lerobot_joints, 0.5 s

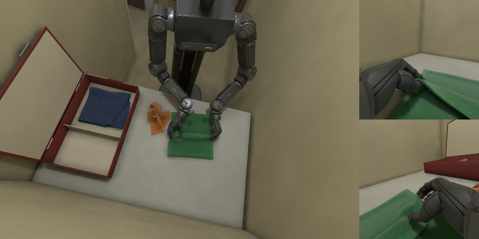R joints 5 5 -41 86 -63 -68 142, 521 -95 39, 79 14 -59, 32 -92 21, 45, tips 13 9 104, 17 68 105, 4 66 106, -12 66 103, -24 70 92. L joints 11 29 -50 94 -44 -44 134, 533 116 36, 60 -47 -64, -75 -60 -27, 0, tips 10 -36 105, 19 -44 106, 2 -44 106, -10 -38 102, -23 -40 92. Torso joints 785. Base. Camera 815 -186 1097, -35 10 -93, 1 99 10
{"right_j1.pos": 5.0, "right_j2.pos": 5.0, "right_j3.pos": -40.8, "right_j4.pos": 85.9, "right_j5.pos": -62.8, "right_j6.pos": -68.5, "right_j7.pos": 141.8, "right_grip.pos": 56, "right_thumb_x.pos": 13.0, "right_thumb_y.pos": 9.3, "right_thumb_z.pos": 104.4, "right_index_x.pos": 17.3, "right_index_y.pos": 68.0, "right_index_z.pos": 105.4, "right_middle_x.pos": 3.6, "right_middle_y.pos": 66.2, "right_middle_z.pos": 105.6, "right_ring_x.pos": -11.7, "right_ring_y.pos": 66.1, "right_ring_z.pos": 103.0, "right_little_x.pos": -23.7, "right_little_y.pos": 70.2, "right_little_z.pos": 92.4, "left_j1.pos": 11.2, "left_j2.pos": 29.1, "left_j3.pos": -50.1, "left_j4.pos": 93.9, "left_j5.pos": -43.6, "left_j6.pos": -43.9, "left_j7.pos": 133.9, "left_grip.pos": 0, "left_thumb_x.pos": 10.3, "left_thumb_y.pos": -35.9, "left_thumb_z.pos": 105.0, "left_index_x.pos": 18.8, "left_index_y.pos": -44.2, "left_index_z.pos": 106.2, "left_middle_x.pos": 2.3, "left_middle_y.pos": -43.9, "left_middle_z.pos": 105.8, "left_ring_x.pos": -10.1, "left_ring_y.pos": -38.3, "left_ring_z.pos": 102.4, "left_little_x.pos": -23.1, "left_little_y.pos": -40.3, "left_little_z.pos": 92.0, "t1.pos": 784.6, "forward.pos": 0.0, "left.pos": 0.0, "turn_left.pos": 0.0}

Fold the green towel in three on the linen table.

{"right_j1.pos": 5.1, "right_j2.pos": 5.7, "right_j3.pos": -40.2, "right_j4.pos": 86.5, "right_j5.pos": -62.1, "right_j6.pos": -68.0, "right_j7.pos": 141.3, "right_grip.pos": 60, "right_thumb_x.pos": 13.0, "right_thumb_y.pos": 8.9, "right_thumb_z.pos": 104.3, "right_index_x.pos": 17.2, "right_index_y.pos": 69.9, "right_index_z.pos": 105.2, "right_middle_x.pos": 3.6, "right_middle_y.pos": 69.2, "right_middle_z.pos": 105.6, "right_ring_x.pos": -10.4, "right_ring_y.pos": 70.0, "right_ring_z.pos": 101.6, "right_little_x.pos": -23.5, "right_little_y.pos": 71.5, "right_little_z.pos": 92.1, "left_j1.pos": 11.2, "left_j2.pos": 29.1, "left_j3.pos": -50.1, "left_j4.pos": 93.9, "left_j5.pos": -43.6, "left_j6.pos": -43.9, "left_j7.pos": 133.9, "left_grip.pos": 0, "left_thumb_x.pos": 18.1, "left_thumb_y.pos": -74.0, "left_thumb_z.pos": 82.1, "left_index_x.pos": 15.3, "left_index_y.pos": -22.2, "left_index_z.pos": 95.3, "left_middle_x.pos": 4.3, "left_middle_y.pos": -31.9, "left_middle_z.pos": 99.2, "left_ring_x.pos": -10.1, "left_ring_y.pos": -38.2, "left_ring_z.pos": 102.3, "left_little_x.pos": -23.1, "left_little_y.pos": -40.8, "left_little_z.pos": 92.0, "t1.pos": 784.6, "forward.pos": 0.0, "left.pos": 0.0, "turn_left.pos": 0.0}
